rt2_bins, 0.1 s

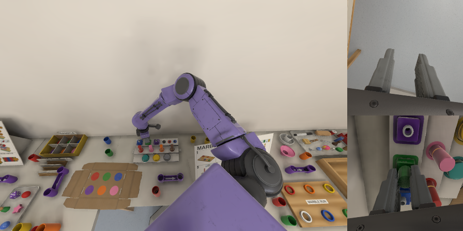R 537 -156 82, 0 0 -100, -93 37 0, 19. L 267 538 160, 0 0 -100, -90 44 0, 33. Base. Head -38 48. Camera 112 -49 766, 53 -41 -74, -62 -79 0

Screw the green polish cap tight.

0 128 128 128 128 128 128 225 128 128 128 128 128 128 166 128 128 128 128 128
